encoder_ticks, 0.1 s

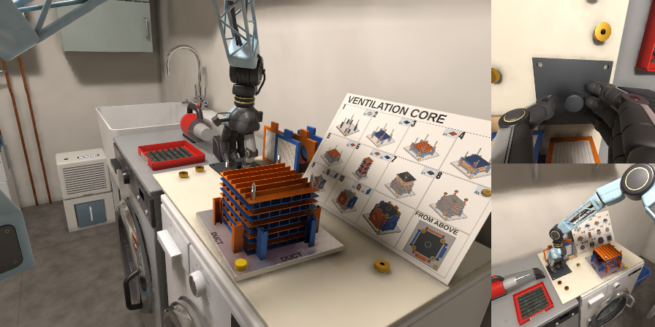R joints 14 52 32 89 -29 46 -43, 810 110 49, 3 8 -100, 33 94 9, 43, tips 0 -35 176, 30 33 178, 0 32 178, -30 33 178. Torso joints 529. Base. Camera 92 -519 402, 71 60 -36, 65 -76 3
2209,2638,2412,3057,1719,2567,1556,43,0,-35,176,30,33,178,0,32,178,-30,33,178,529,0,0,2048

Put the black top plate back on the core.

2209,2638,2412,3057,1719,2567,1556,40,0,-32,176,30,30,178,0,29,178,-30,30,178,529,0,0,2048
